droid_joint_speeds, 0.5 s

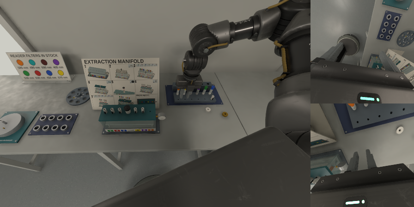R joints 113 46 -122 120 -69 7 1, 456 -324 151, 0 1 -100, -34 -94 -1, 23. L joints 156 48 -139 112 -83 38 -156, 420 419 380, -1 0 -100, 92 -39 0, 110. Torso joints 773. Base. Head -21 52. Camera 120 -28 621, 57 -22 -79, -36 -93 0

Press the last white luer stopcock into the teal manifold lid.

[0.03, 0.45, -0.18, -0.38, -0.05, -0.01, -0.82, 0.79, 0.00, 0.00, 0.00, 0.00, 0.00, 0.00, 0.00, 0.00, 0.001, 0.000, 0.000, 0.000, 0.00, 0.00]
